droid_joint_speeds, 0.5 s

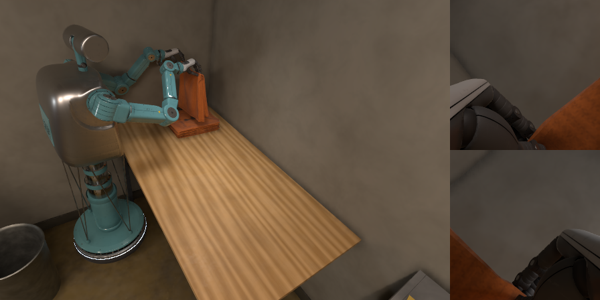R joints 70 5 -45 91 -11 -74 47, 671 -40 1229, 73 0 -69, 69 0 73, 2, tips 11 32 124, 22 47 125, 4 52 128. L joints 59 12 -18 94 10 -60 16, 698 163 1226, 72 -10 -69, -68 10 -72, 1, tips 19 -34 125, 22 -51 126, 5 -48 126. Torso joints 342. Base. Camera -235 -1276 1788, 57 57 -59, 76 -65 10

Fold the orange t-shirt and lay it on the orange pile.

[0.00, 0.00, 0.00, 0.00, 0.00, 0.00, 0.00, 1.00, 0.000, 0.000, 0.000, 0.000, 0.000, 0.000, 0.000, 0.000, 0.000, 0.00, 0.00, 0.00, 0.00, 0.00, 0.00, 0.00, 1.00, 0.000, 0.000, 0.000, 0.000, 0.000, 0.000, 0.000, 0.000, 0.000, 0.000, 0.000, 0.000, 0.000]
